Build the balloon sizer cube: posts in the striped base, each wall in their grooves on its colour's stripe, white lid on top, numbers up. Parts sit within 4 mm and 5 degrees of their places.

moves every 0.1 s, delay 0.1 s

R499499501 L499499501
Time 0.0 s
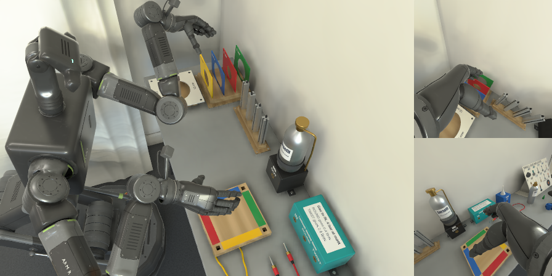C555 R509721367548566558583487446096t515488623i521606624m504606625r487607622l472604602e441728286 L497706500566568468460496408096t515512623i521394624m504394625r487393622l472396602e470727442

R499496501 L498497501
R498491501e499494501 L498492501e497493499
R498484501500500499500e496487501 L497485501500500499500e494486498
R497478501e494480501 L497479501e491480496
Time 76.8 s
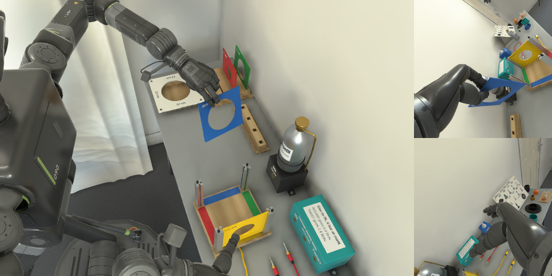C555 R525666299563548561570499429096t515488623i521606624m504606625r487607622l472604602e431674231 L503704426555582485454544577000t516462624i524448625m507447625r490458556l478458551e405668498

L496500456497511498500
L496501453498507499500
L495503453499504500500
L496505459
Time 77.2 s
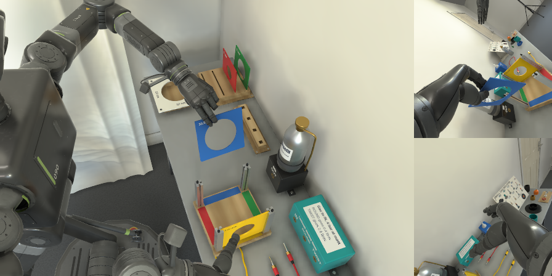C555 R525666299563548561570499429096t515488623i521606624m504606625r487607622l472604602e431674231 L502705407554581477464547580000t516462624i524448625m507447625r490458556l478458551e416675495

L497506469
L498507482
L498506492
L499503498
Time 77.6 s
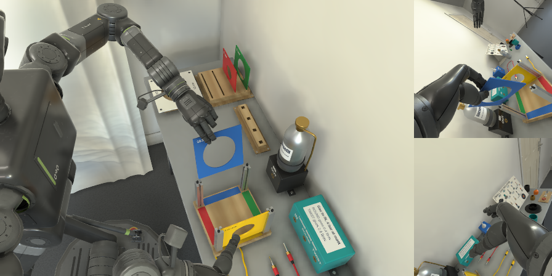C555 R525666299563548561570499429096t515488623i521606624m504606625r487607622l472604602e431674231 L501708397554581477464547580000t516462624i524448625m507447625r490458556l478458551e422682492

hold
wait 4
L500500501
hold
hold
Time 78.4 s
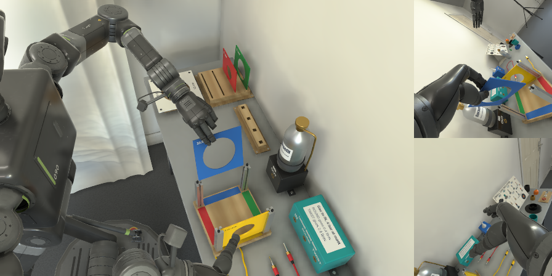C555 R525666299563548561570499429096t515488623i521606624m504606625r487607622l472604602e431674231 L502708397554581477464547580000t516462624i524448625m507447625r490458556l478458551e422682492

hold
Li498506498m498508496r500499500l501501501
hold
hold
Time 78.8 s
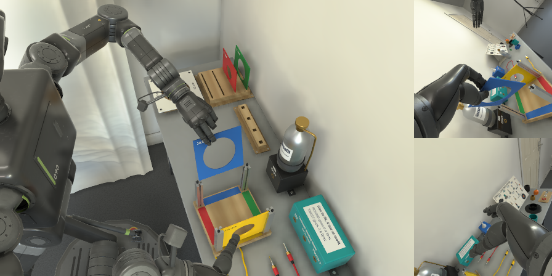C555 R525666299563548561570499429096t515488623i521606624m504606625r487607622l472604602e431674231 L502708398554581477464547580000t515462624i524447626m506448625r490457556l479459552e422682492

Ll501501501
hold
Ll501501501
hold
hold
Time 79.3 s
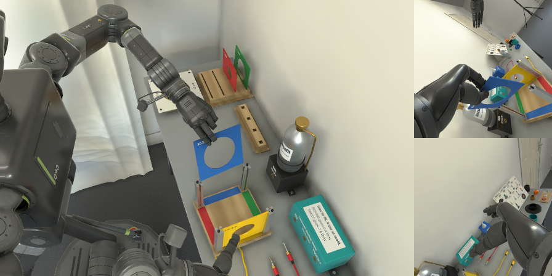C555 R525666299563548561570499429096t515488623i521606624m504606625r487607622l472604602e431674231 L502708398554581477464547580000t515462624i524447626m506448625r490457556l479460553e422682492

hold
L500501500500503499500
L500502501501506498500
L500503502501508497500
L501503502500508497500
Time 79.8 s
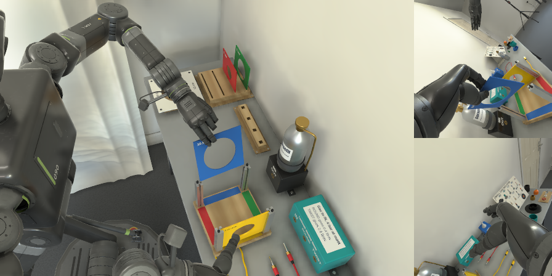C555 R525666299563548561570499429096t515488623i521606624m504606625r487607622l472604602e431674231 L502709398554580474471547583000t515462624i524447626m506448625r490457556l479460553e422679493

L501505502
L500507501
L499507500
L500505500
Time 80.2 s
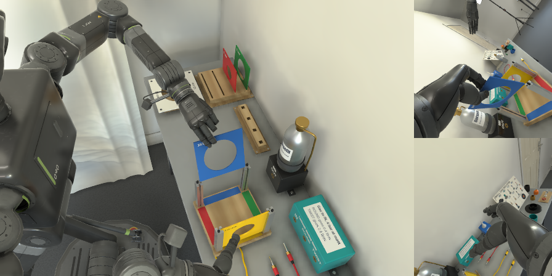C555 R525666299563548561570499429096t515488623i521606624m504606625r487607622l472604602e431674231 L502712398554579471475548584000t515462624i524447626m506448625r490457556l479460553e422678493

L501502501
L501501502
L501500500502500500500
L500501497504500500500
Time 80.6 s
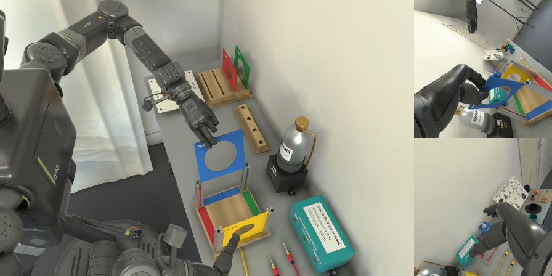C555 R525666299563548561570499429096t515488623i521606624m504606625r487607622l472604602e431674231 L503713398554579472475547585000t515462624i524447626m506448625r490457556l479460553e423679493

L500500493506500500500
L501498492508500501500
L503497487511500504500
L505496483515500505500
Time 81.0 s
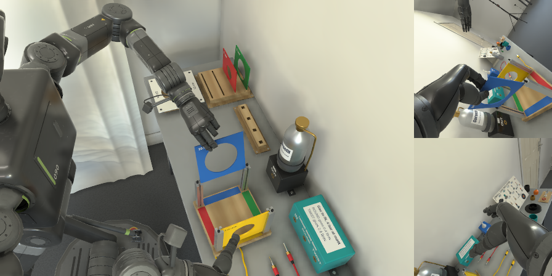C555 R525666299563548561570499429096t515488623i521606624m504606625r487607622l472604602e431674231 L503713395552583481474537589000t515462624i524447626m506448625r490457556l479460553e428680490

L506497481517500506500
L507497482517500507500
L506498484515500506500
L504499487512500504500
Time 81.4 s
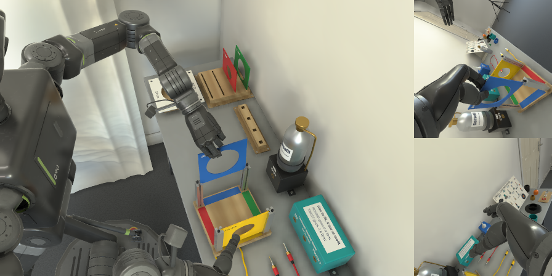C555 R525666298563548561570499429096t515488623i521606624m504606625r487607622l472604602e431674231 L506712388544590501472513595000t515462624i524447626m506448625r490457556l479460553e444680480

L502500493507500502500
L500499498
hold
L498499501500500500500
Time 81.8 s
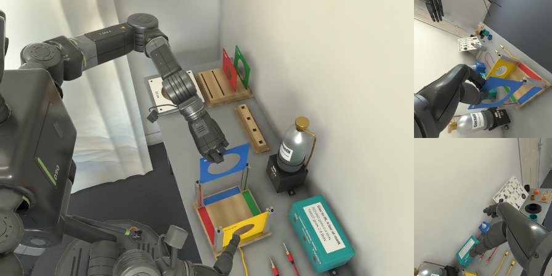C555 R525666298563548561570499429096t515488623i521606624m504606625r487607622l472604602e431674231 L507713386542591507472506596000t515462624i524447626m506448625r490457556l479460553e449679477

hold
hold
L500508501
L500517501e498505500
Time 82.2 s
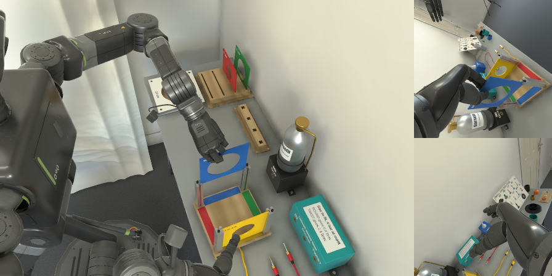C555 R525666298563548561570499429096t515488623i521606624m504606625r487607622l472604602e431674231 L507714386542591507472506596000t515462624i524447626m506448625r490457556l479460553e449679477

L499528501
L499532501
L498536501
L499537501
